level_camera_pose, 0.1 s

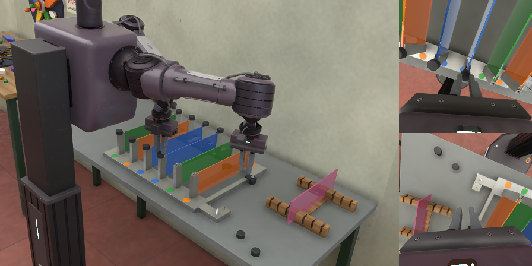R 191 710 1222, 0 100 0, -95 0 32, 16. L -99 748 1391, 0 100 0, 88 0 -48, 16. Base. Camera 891, 2 44 90, 100 -6 0
R548677555500600500405500532016 L475687598500600500588500452016 B500500500

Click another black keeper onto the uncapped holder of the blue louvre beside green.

L475689598500600500588500452016
